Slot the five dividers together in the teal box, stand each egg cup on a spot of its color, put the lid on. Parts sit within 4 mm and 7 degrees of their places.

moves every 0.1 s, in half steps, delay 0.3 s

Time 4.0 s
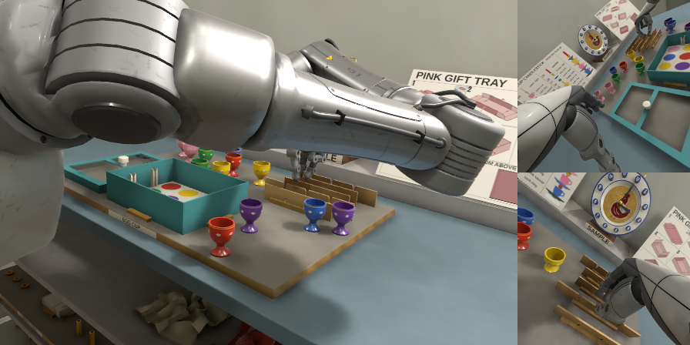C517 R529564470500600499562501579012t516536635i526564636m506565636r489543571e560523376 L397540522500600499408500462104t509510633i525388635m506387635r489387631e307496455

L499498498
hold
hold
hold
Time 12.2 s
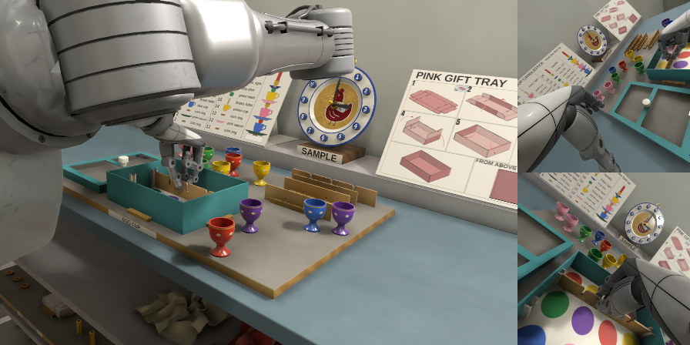C517 R465571464506600505565492576000t517543634i526557636m506558635r489547560e525497419 L395540522500600500407500463104t509510633i525388635m506387635r489387631e307496455

Rt500499500i500502500
R501490497t499495500i500507500m500505500
R501474497t499494500i499507499r500498505
R501452497t499496500i499505499r500497507
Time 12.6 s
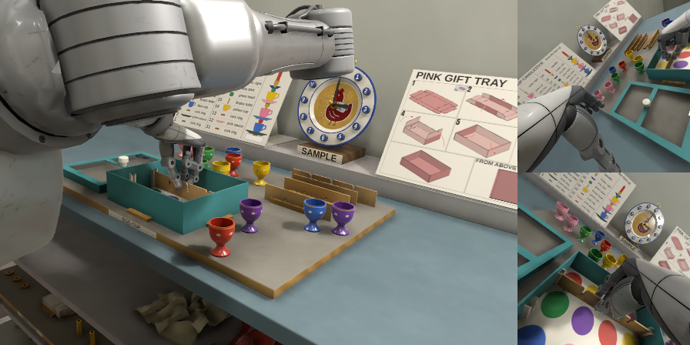C517 R465571464506600505565492576001t517541634i526559637m507560635r489547560e525496419 L395541522500600499407500463104t509510633i525388635m506387635r489387631e307496455

R501430497t500499500i500501499r500497507
R519426502r500499506
R551440514498500501500
R578462525497498504500
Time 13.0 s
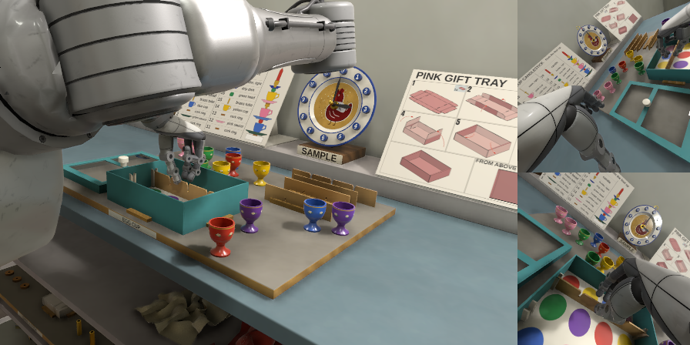C517 R465568464506600505565492576011t516537634i526565636m507564635r489545563e525493419 L396540522500600500407500463104t509510633i525388635m506387635r489387631e307496455

R593488529r500500501
R600504530
R601508532499500503500
R599508531499498503500
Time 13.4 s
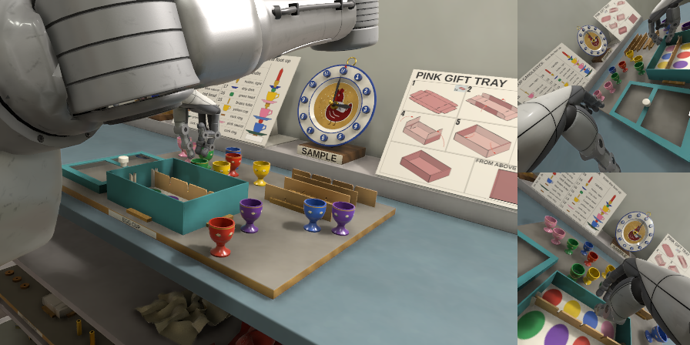C517 R475553467505600504564493576012t516536634i526565635m507565635r489543571e533485412 L395540522500600500407500463104t509510633i525388635m506387635r489387631e307496455

R599506531
R600506530498500501500
R600508530499500503500
R601508532501498502500
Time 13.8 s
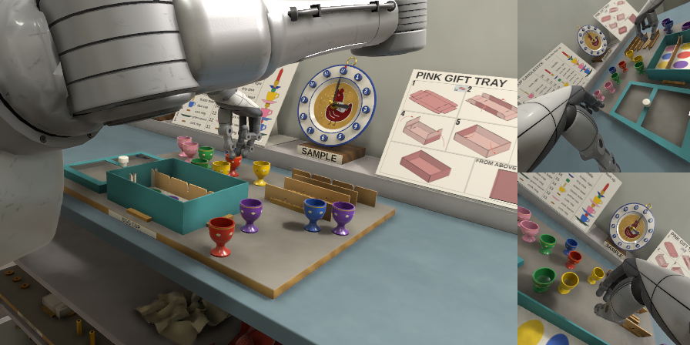C517 R493555474504600503564496577012t516536634i526565635m507565635r489543571e545486401 L396540522500600500407500463104t509510633i525388635m506387635r489387631e307496455

R601508532501498502500
R599506531499498503500
R599506531
R591510530501500502500
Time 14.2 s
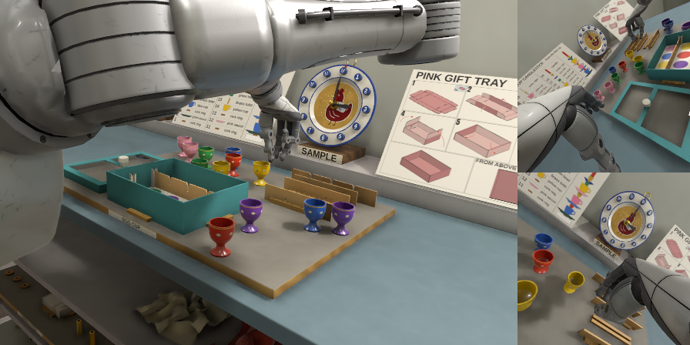C517 R515557481502600501563498578012t516536634i526565635m507565635r489543571e552488393 L395540522500600500407500463104t509510633i525388635m506387635r489387631e307496455

R578520525501500502500
R556524516
R528526507
R507520501
